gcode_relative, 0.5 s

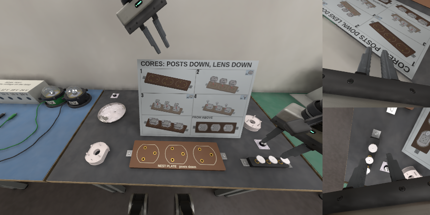R 257 -332 916, 1 0 -100, 88 48 1, 40. L 477 -1 1115, 4 -51 -86, -16 84 -51, 20. Base. Head 0 46. Camera 121 0 1217, 70 0 -72, 0 -100 0

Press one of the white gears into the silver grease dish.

T1 G91 G1 X-4.4 Y-1.5 Z-20.1
T2 G91 G1 X-91.6 Y18.5 Z-80.2 A-27.0 B15.1 C7.3 S19.5
